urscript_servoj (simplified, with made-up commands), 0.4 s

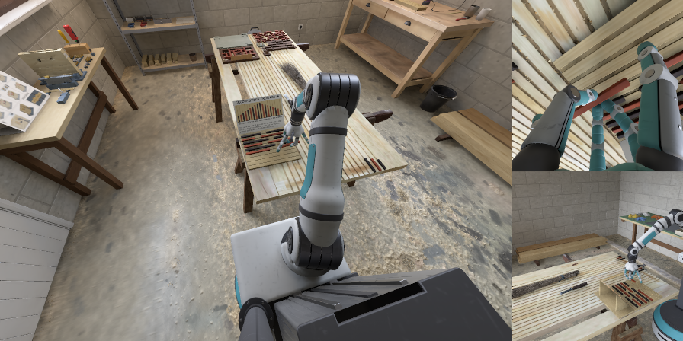R joints 20 43 90 0 47 -24, 619 -200 808, 0 0 -100, 100 7 0, 11, tips 0 -14 146, 90 -29 145, 8 11 146, -8 11 145, -100 -32 140. Torso joints 604. Base. Head -15 56. Camera 12 168 1538, 54 -14 -83, -26 -97 0
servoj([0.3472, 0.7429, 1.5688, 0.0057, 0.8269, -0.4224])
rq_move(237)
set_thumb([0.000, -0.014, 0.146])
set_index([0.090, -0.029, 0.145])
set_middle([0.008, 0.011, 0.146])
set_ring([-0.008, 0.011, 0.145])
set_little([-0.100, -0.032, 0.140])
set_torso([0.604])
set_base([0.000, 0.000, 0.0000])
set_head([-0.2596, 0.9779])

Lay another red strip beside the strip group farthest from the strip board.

servoj([0.5040, 0.6966, 1.6284, -0.0063, 0.7998, -0.8314])
rq_move(255)
set_thumb([0.000, -0.006, 0.141])
set_index([0.089, -0.028, 0.146])
set_middle([0.005, 0.005, 0.142])
set_ring([-0.006, 0.006, 0.142])
set_base([0.000, 0.000, 0.0004])
set_head([-0.2567, 0.9776])
